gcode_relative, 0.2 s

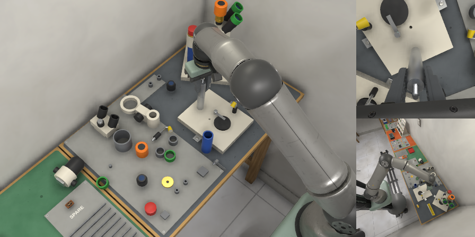R 585 -135 131, 0 0 -100, 37 93 0, 24. Base. Camera 113 512 1118, 37 -42 -83, -74 -67 1

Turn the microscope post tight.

G91 G1 X0.0 Y0.0 Z0.0 A0.0 B0.0 C0.4 S39.4
